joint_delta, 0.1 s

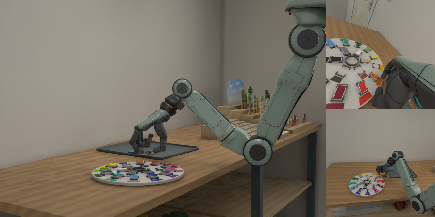R joints -22 17 118 13 -99 -8, 548 261 44, -4 6 -100, 80 61 0, 16, tips 22 31 129, 23 81 130, 8 52 89, -13 49 79. Torso joints 544. Base. Camera -444 1566 364, 58 -81 -10, -82 -58 0

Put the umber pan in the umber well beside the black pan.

R525499498451512542501t500500500i500500500m500500500r500500500 B500500500
